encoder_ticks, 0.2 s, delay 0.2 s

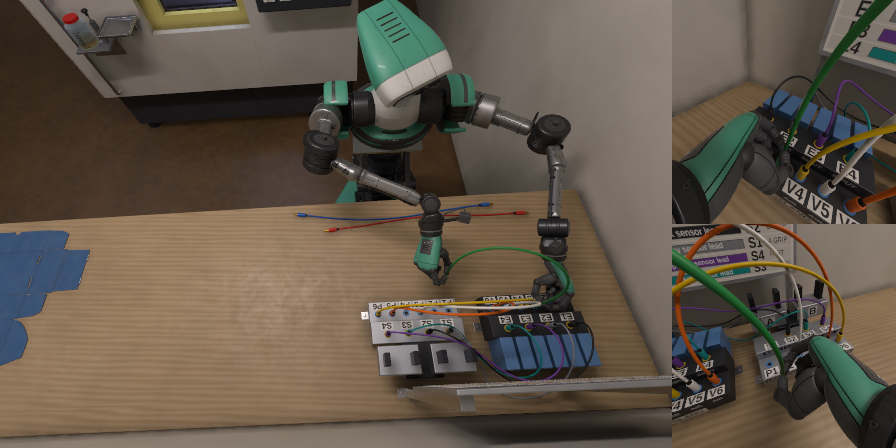R joints 127 11 -107 82 -117 63 -48, 669 85 116, 37 52 -77, 81 -59 0, 0, tips 19 37 107, 21 53 108, 7 45 62, -10 44 56, -22 42 50. L joints 112 59 -99 80 64 -40 98, 749 343 78, 52 -49 -70, -69 -72 0, 0, tips 18 -39 106, 19 -53 108, 6 -46 63, -10 -43 56, -22 -42 51. Torso joints 155. Base. Camera 929 -190 1003, -45 -3 -89, 3 100 -5
3494,2177,834,2986,719,2766,1506,0,19,37,107,21,53,108,7,45,62,-10,44,56,-22,42,50,3327,2720,923,2955,2771,1598,3159,0,18,-39,106,19,-53,108,6,-46,63,-10,-43,56,-22,-42,51,155,0,0,2048

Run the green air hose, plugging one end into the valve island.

3503,2208,828,2982,736,2790,1484,0,19,49,100,21,42,101,7,45,63,-11,43,56,-22,42,50,3347,2720,900,2957,2784,1597,3158,8,17,-29,107,17,-65,108,6,-43,71,-10,-41,65,-21,-40,58,154,0,0,2048
